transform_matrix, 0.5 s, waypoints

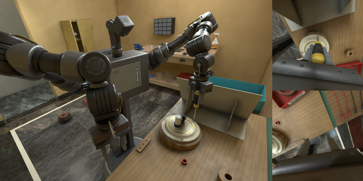R 489 -272 247, 1 0 -100, 0 -100 0, 56. L 466 227 227, 0 0 -100, 97 -23 0, 29. Base. Camera 783 -356 634, -74 47 -48, 57 82 -7
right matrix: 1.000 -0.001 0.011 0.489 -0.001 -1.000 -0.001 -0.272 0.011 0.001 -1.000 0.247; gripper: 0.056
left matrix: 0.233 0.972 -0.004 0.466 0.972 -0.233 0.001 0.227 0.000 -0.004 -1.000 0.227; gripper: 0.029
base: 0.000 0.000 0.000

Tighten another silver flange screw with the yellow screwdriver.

right matrix: 1.000 -0.001 0.010 0.490 -0.001 -1.000 -0.001 -0.271 0.010 0.001 -1.000 0.247
left matrix: 0.995 0.095 0.001 0.465 0.095 -0.995 0.002 0.230 0.001 -0.002 -1.000 0.223; gripper: 0.000
